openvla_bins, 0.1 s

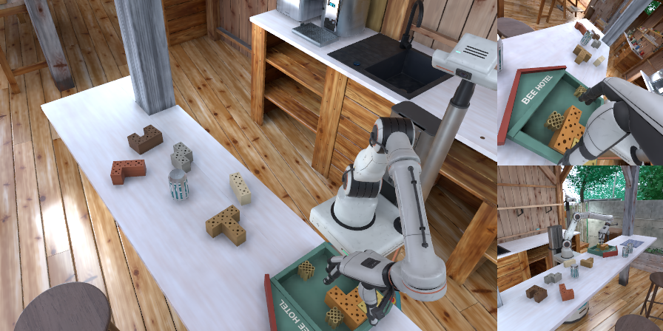R 277 358 1110, 1 73 68, -60 -54 59, 136, tips 21 -14 176, 33 143 179, 9 146 178, -14 57 94, -30 55 84. Base. Camera 1133, 1 -73 -69

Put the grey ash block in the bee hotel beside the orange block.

128 128 128 128 128 128 255 128 128 128 128 128 128 128 128 128 128 128 128 128 128 128 128 125 128
